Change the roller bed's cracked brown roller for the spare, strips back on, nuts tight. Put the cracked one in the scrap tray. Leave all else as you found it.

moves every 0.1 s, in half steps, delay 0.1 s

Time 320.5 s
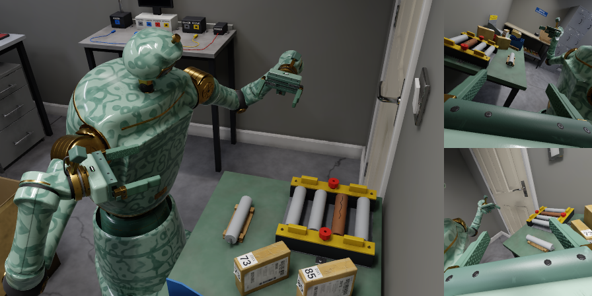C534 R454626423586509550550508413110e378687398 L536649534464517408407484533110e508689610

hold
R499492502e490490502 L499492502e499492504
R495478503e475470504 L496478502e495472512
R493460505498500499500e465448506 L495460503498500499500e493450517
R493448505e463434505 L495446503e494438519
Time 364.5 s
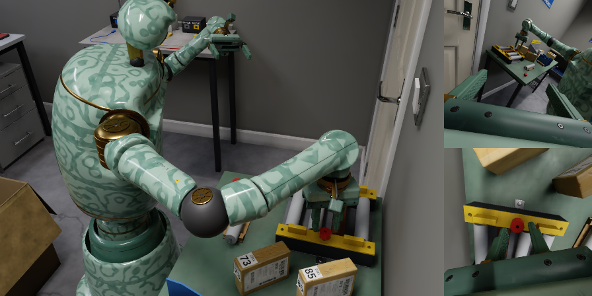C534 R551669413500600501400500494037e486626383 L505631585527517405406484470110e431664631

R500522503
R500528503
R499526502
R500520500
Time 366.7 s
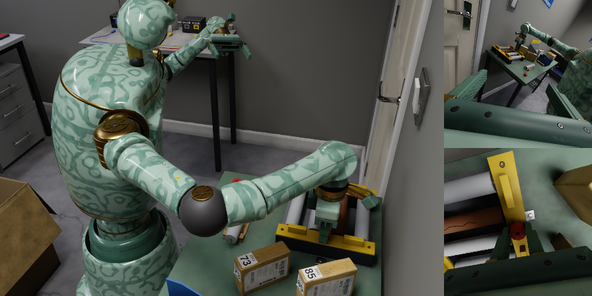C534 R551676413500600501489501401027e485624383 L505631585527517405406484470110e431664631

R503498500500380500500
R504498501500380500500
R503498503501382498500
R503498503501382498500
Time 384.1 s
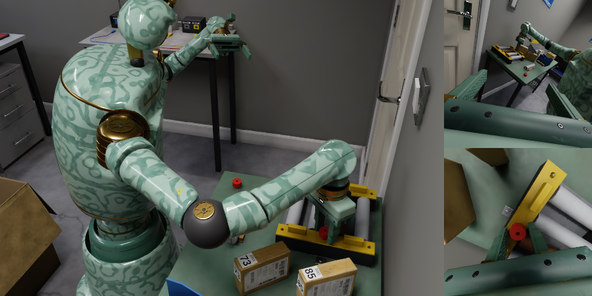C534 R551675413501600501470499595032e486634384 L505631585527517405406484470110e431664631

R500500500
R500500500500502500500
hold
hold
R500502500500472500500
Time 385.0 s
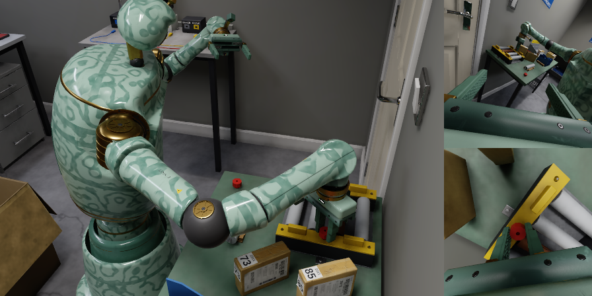C534 R551675413501600501436500577027e486632384 L505631585527517405406484470110e431665631

R500502500500378500500
R500502500498378499500
R500502500498378499500
R501502498498378499500
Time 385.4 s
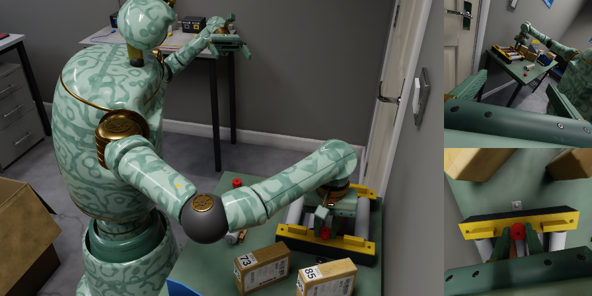C534 R551675413501600501400501500027e486629383 L505631585527517405406484470110e431665631

R501502498498380499500
R501502498498378499500
R501502498498378499500
R501502498498378499500
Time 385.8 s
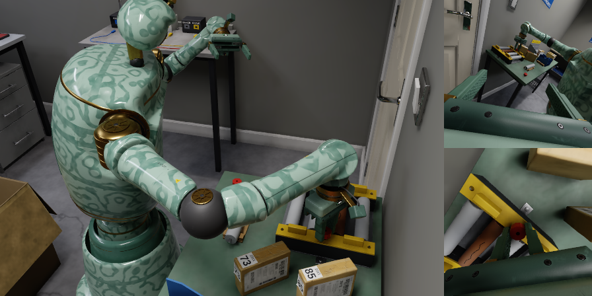C534 R551675413500600501434501425027e485625383 L505631585527517405406484470110e431665631

R501502498498378499500
R501502498498378499500
R501502498498378499500
R501502498498378499500
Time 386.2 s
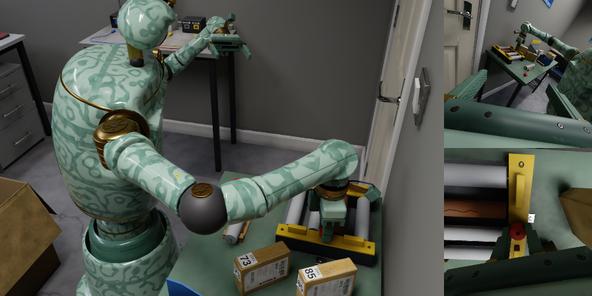C534 R551675413500600501516501401027e485623383 L505631585527517405406484470110e431665631

R501502498498378499500
R501502498498378499500
R501502498500378497500
R501502498500380497500
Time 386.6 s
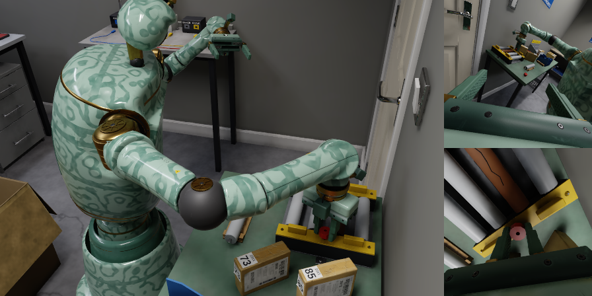C534 R551675413500600501586501449027e485620383 L505631585527517405406484470110e431665631

R500500500498380499500
R500500500498380499500
R500500500498380499500
R500500500498378499500
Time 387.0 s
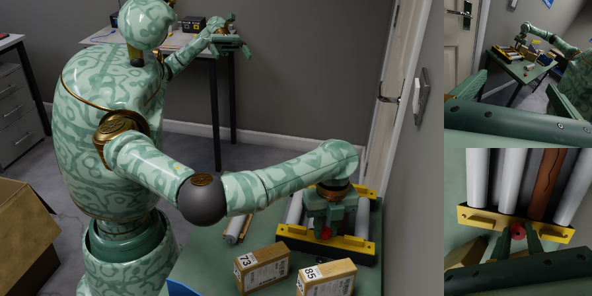C534 R551675413500600501595499532027e485618383 L505631585527517405406484470110e431665631

R500500500498382499500
R498500499500402500500
R498500499500426500510
R498500499500458500500
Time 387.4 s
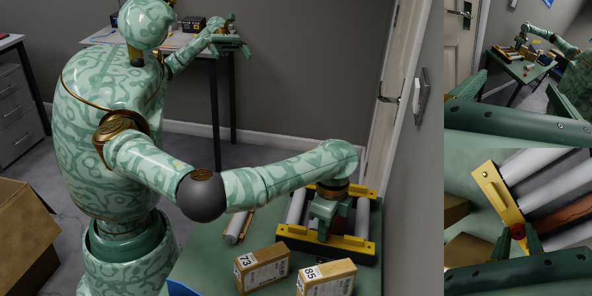C534 R551675413501600501546499589027e485616383 L505631585527517405406484470110e431665631

hold
hold
R500500500500504500500
R500500500500526500500
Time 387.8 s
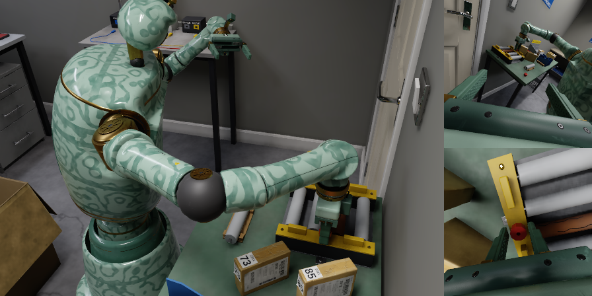C534 R551675413501600501535499594037e485616383 L505631585527517405406484470110e431665631

R500498500500552500500
R500498500500582500500
R498500499501602498500
R497500500501612498500
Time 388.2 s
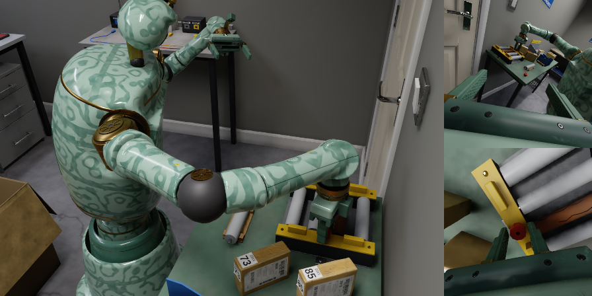C534 R551675413501600501572499570037e485617383 L505631585527517405406484470110e431664631

R497498500500616500500
R499500502500616500500
R502500501500614500500
R500500500500616500500
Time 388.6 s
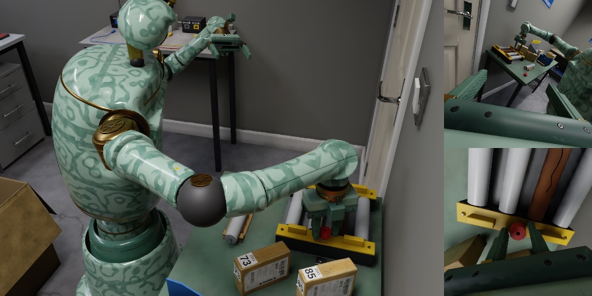C534 R551675413501600501599500484037e485620383 L505631585527517405406484470110e431664631

R500498500501614498500
R497498500501614498500
R498500499500614500500
R500500500500616500500
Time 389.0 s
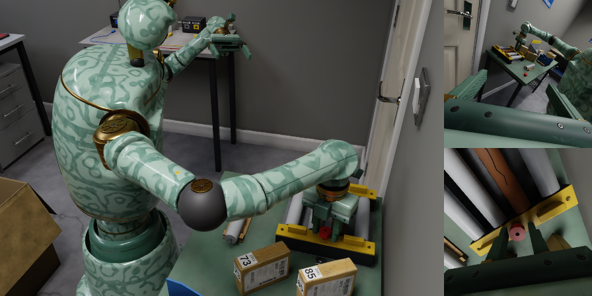C534 R551675413501600501555500417037e485622383 L505631585527517405406484470110e431664631

R500500500500616500500
R499498502501616498500
R499498502501616498500
R499500502500614500500
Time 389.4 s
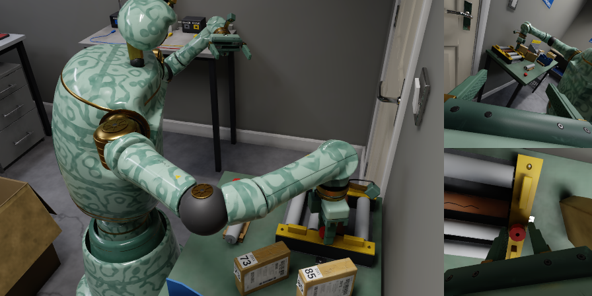C534 R551675413501600501485501401037e485625383 L505631585527517405406484470110e431664631

R500500500502616501500
R500500500502614501500
R498498499500614500500e502506501
R497498500500614500500
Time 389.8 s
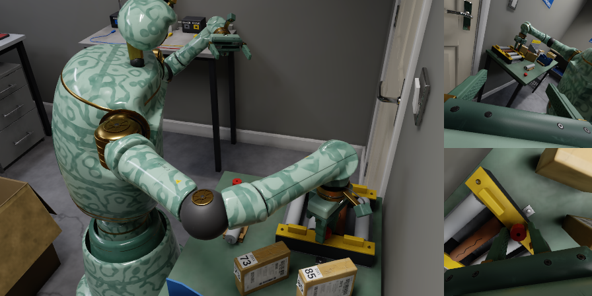C534 R551675413500600501412501453037e486628383 L505631585527517405406484470110e431664631

R499498502500616500500
R500500500500614500500
R500500500500610500500
R497500500500594500500
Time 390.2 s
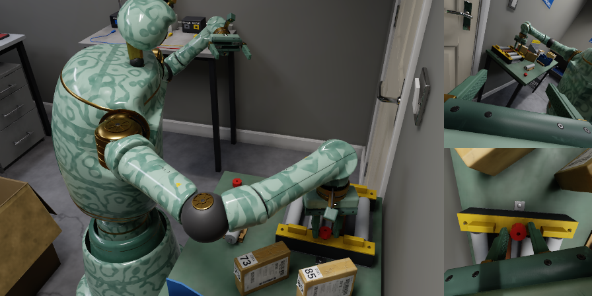C534 R551675413501600501405500532037e486630383 L505631585527517405406484470110e431664631

R497498500500572500463
R500498500501542498500
hold
hold
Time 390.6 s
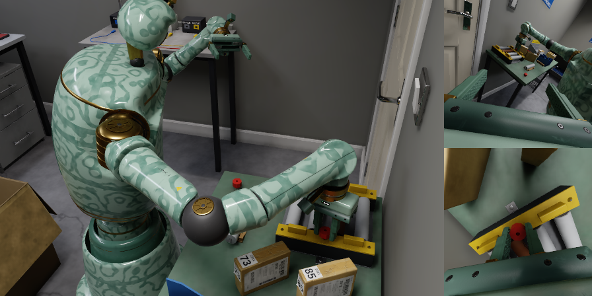C534 R551675413501600501422500563027e486632383 L505631585527517405406484470110e431664631

hold
hold
R500500500500474500500
R500500500499446502500
R500500500499416502500
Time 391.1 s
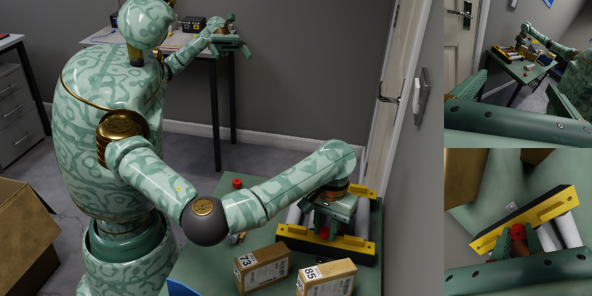C534 R551675413501600501415500553027e486631383 L505631585527517405406484470110e431664631

R500500500499396502500
R500500500499386502500
R500500500500384500500
R500500500500386500500
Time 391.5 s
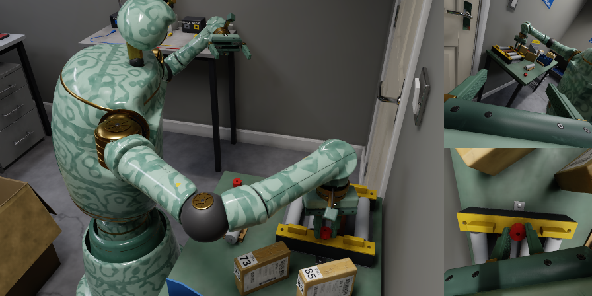C534 R551675413500600501402501482027e486628383 L505631585527517405406484470110e431664631

R500500500499384502500
R500500500499386502500
R502500501500384500500
R502500501500384500500
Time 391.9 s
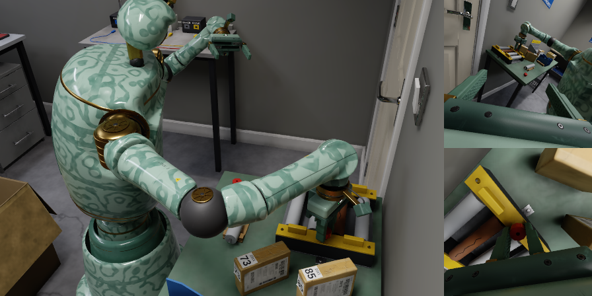C534 R551675413500600501447501415027e486625383 L505631585527517405406484470110e431664631

R500500500500384500500
R500500500500384500500
R502500501500386500500
R502500501500386500500
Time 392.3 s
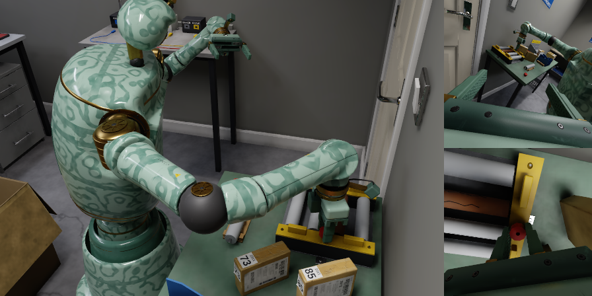C534 R551675413500600501527501404027e485622383 L505631585527517405406484470110e431664631

R502500501500384500500
R502500501500384500500
R502500501500384500500
R502500501500384500500
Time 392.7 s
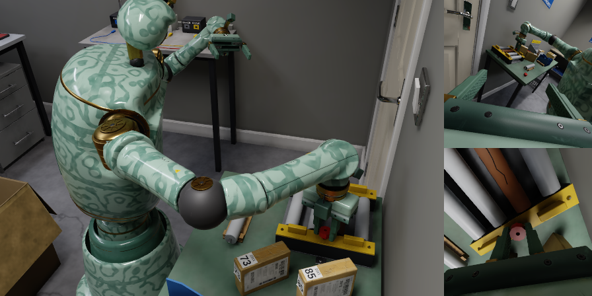C534 R551675413500600501589500455027e485620383 L505631585527517405406484470110e431664631

R500500500500386500500
R500500500500384500500
R500500500500384500500
R500500500500384500500
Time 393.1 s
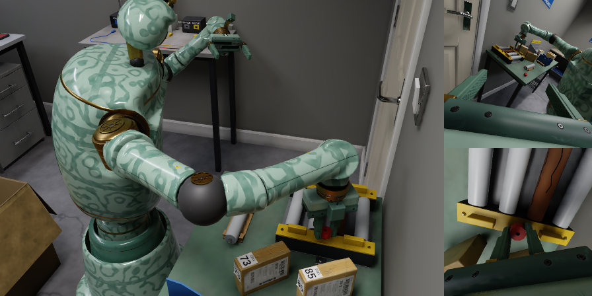C534 R551675413500600501594500535027e485618383 L505631585527517405406484470110e431664631

R500500500500388500500
R500500500500406500500
R500500500500428500500
R500494500500460500500
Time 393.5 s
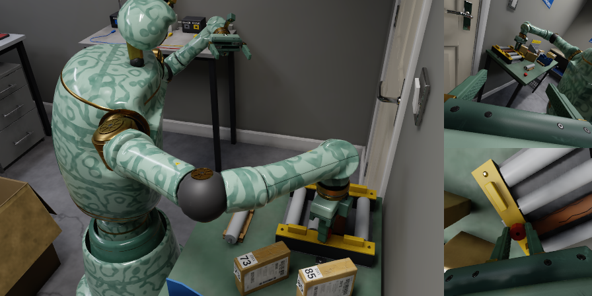C534 R551675413500600501541499591027e485616384 L505631585527517405406484470110e431664631

R500488500
R500488500
hold
hold
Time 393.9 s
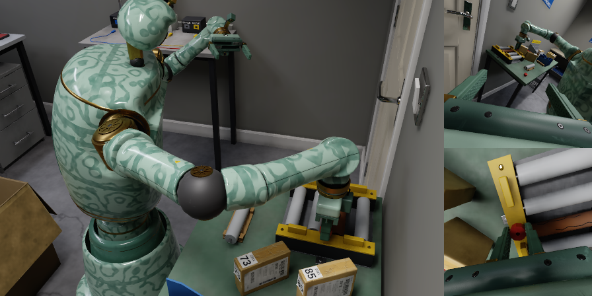C534 R551673413500600501535499594027e485615384 L505631585527517405406484470110e431664631

hold
R497486500
R496472502500502500500
R492466512500514500500
R486470525500528500500
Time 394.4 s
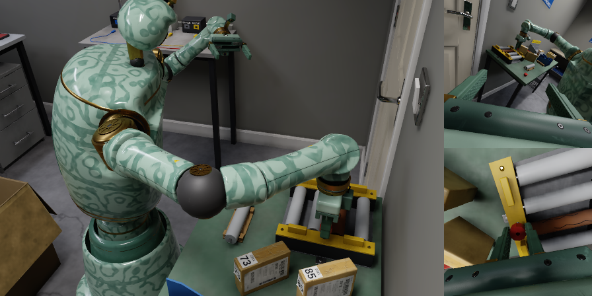C534 R551670414500600501537499593027e485613384 L505631585527517405406484470110e431664631

R476484540500548500500
R467500553500564500500
R458512569500586500500
R449514583500602500500
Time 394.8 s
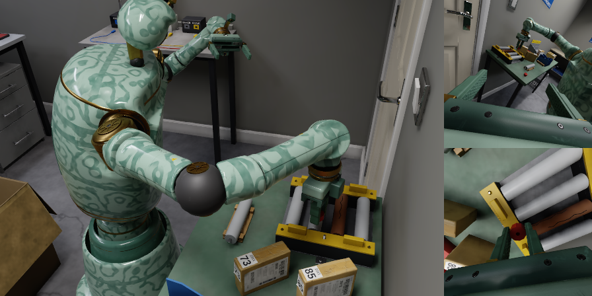C534 R544668425500600500575500566027e485614384 L505631585527517405406484470110e431664631

R445514590500610500500
R443516591501612498500
R445516593503612500500
R445516593503614500500
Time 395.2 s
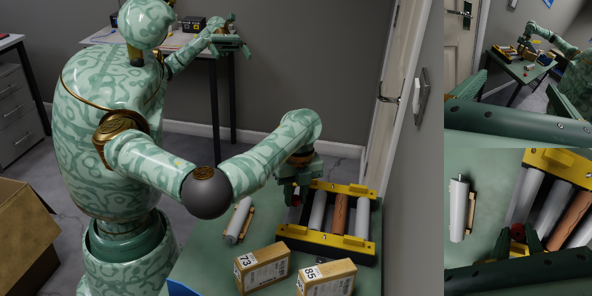C534 R534671441501600500600499502027e489618387 L505631585527517405406484470110e431664631

R445516593502614501500
R445516590500612500500
R450514581500600500500
R459516565501582498500
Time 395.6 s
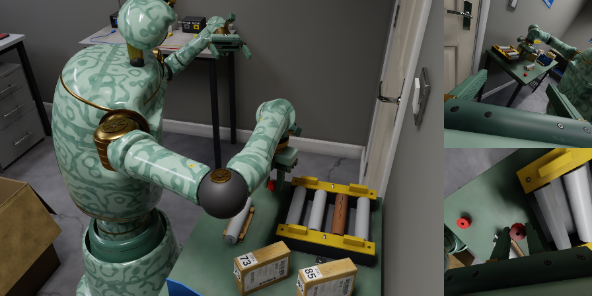C534 R523675460500600499571500430027e497625395 L505631585527517405406484470110e431664631

R466532550501564498500
R475550537500548500500
R486554522502528501500
R495546509502512501500
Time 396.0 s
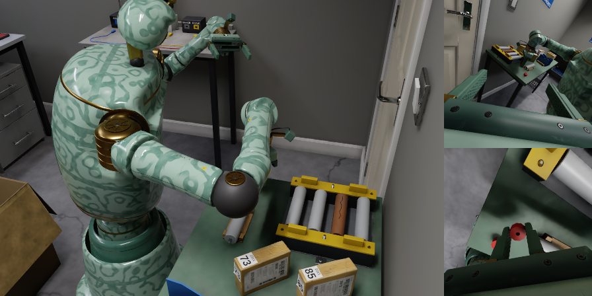C534 R517683470500600499536500407027e500633400 L505631585527517405406484470110e431664631

R497530500
R498516499501500498513
R500506500
hold
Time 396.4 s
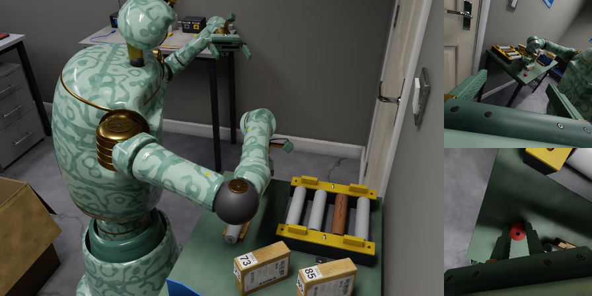C534 R516688470500600500533500406039e500636400 L505631585527517405406484470110e431664631

hold
hold
hold
R498484499
R500468500498502499500
